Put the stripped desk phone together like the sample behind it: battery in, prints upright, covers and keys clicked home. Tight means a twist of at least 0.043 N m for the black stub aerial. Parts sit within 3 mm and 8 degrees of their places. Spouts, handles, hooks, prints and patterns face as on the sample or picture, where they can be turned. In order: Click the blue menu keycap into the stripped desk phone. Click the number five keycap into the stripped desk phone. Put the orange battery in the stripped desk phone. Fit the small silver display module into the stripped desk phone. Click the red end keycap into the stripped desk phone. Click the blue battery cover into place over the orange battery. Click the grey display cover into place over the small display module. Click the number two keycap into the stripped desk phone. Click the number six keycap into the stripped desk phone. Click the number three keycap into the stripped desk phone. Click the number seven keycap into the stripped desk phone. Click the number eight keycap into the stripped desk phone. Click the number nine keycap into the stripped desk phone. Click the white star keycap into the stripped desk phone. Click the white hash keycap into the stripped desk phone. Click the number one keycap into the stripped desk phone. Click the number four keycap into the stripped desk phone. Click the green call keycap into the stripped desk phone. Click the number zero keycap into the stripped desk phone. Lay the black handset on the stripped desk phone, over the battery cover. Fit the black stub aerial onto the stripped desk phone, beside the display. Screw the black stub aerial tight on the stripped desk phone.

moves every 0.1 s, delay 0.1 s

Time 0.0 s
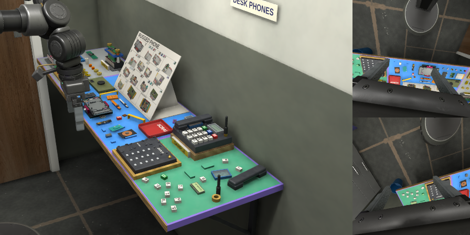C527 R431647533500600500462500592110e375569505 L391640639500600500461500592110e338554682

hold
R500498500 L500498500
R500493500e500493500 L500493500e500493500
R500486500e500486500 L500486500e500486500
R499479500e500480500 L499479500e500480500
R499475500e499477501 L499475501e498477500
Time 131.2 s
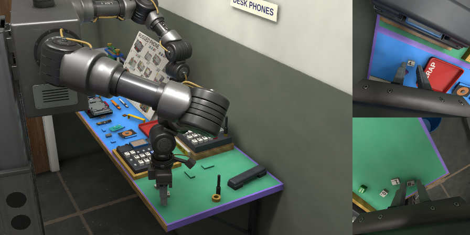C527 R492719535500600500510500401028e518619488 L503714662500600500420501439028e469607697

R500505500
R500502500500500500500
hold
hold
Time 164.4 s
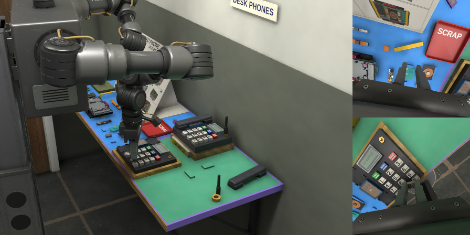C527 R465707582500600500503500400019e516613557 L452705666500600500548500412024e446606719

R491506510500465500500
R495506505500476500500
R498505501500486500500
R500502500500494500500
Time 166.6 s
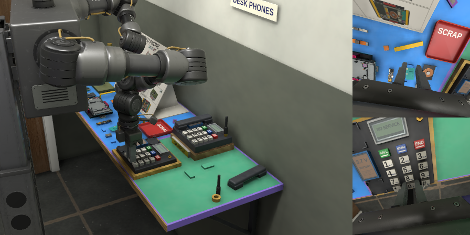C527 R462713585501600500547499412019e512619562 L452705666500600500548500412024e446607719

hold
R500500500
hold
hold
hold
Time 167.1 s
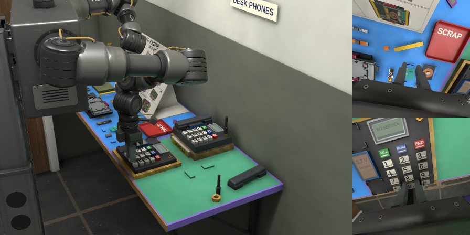C527 R462713585500600500547500412019e512619562 L452705666500600500548500412024e446606719

R500500500500500500510
R500500500500500500505
hold
hold
hold
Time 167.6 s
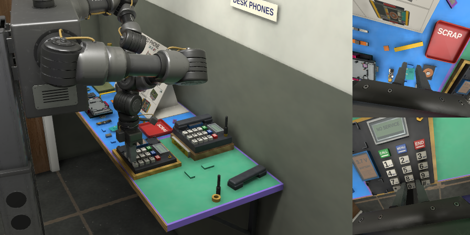C527 R462713585500600500547500412024e512619562 L452705666500600500548500412024e446606719

R500495500
R501490499
R509487498500507500500
R520488496500516500522
R535491493500528500500
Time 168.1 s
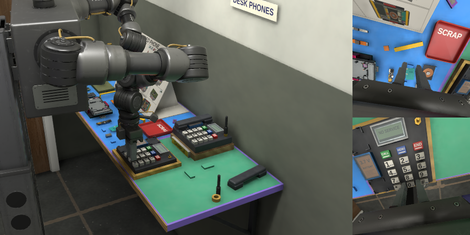C527 R463710585500600500545500411024e513616562 L452705666500600500548500412024e446606719

R546494490500538500500
R552497489501543500500
R553498489501544500500
R554499489500545500500e511492457
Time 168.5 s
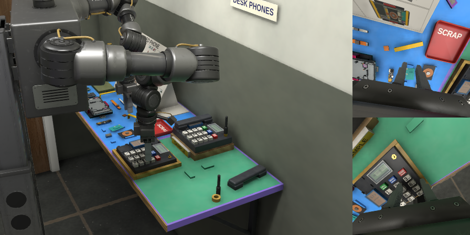C527 R480707582500600500499500400046e521612546 L452705666500600500548500412024e446606719

R553499489500545500500e508493461
R553499489500545500500e505495467
R553499489500544500500
R553500489500544499500
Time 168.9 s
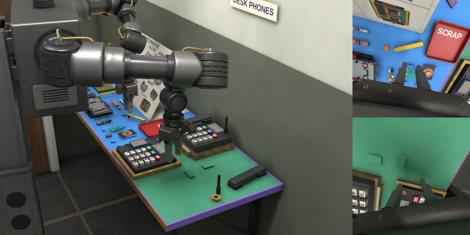C527 R502707578500600500439500421046e524609529 L452705666500600500548500412024e446606719

R553500489500544499500
R552500489500544500500
R552500490500544500500
R552501490500544499500e500501495
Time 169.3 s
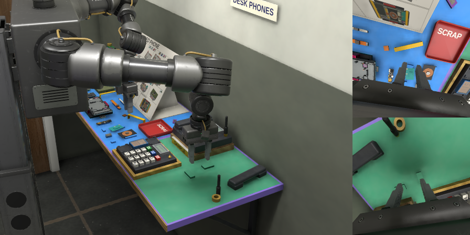C527 R524707574500600500404500472046e525610520 L452705666500600500548500412024e446606719

R552501490500543499500
R552501490500544499500
R550502490500543500500
R544503491500540499500
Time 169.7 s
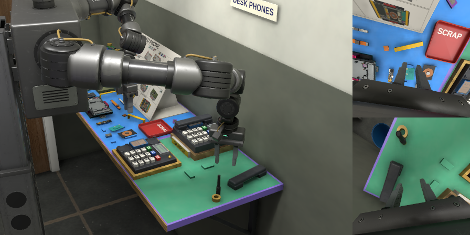C527 R545707570500600500406500533046e525611519 L452705666500600500548500412024e446606719

R536504492500535499500
R522505496500526499500
R511506498500516499500
R504504500500507499500
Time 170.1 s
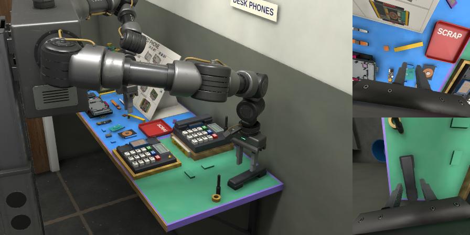C527 R560709566500600500433500575046e524615524 L452705666500600500548500412024e447606719

hold
R500500500500500500500
hold
hold
R501509500
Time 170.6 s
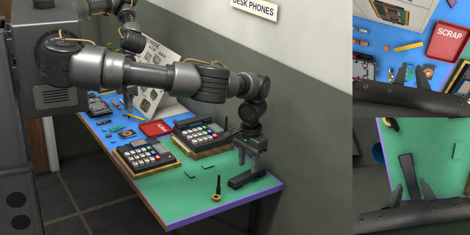C527 R561710567500600500438500579046e524616525 L452705666500600500548500412024e447606719

R501517500
R501520499
R501515500
R500510500
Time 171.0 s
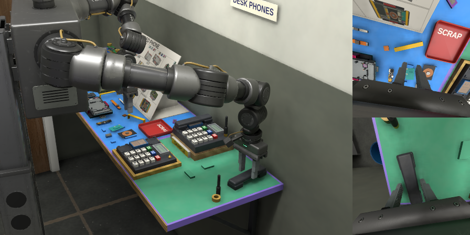C527 R561716566500600500438500579046e523620527 L452705666500600500548500412024e446606719

R499505500500500500460
R499502500500500500460
R500500500500500500460
R500500500500500500490
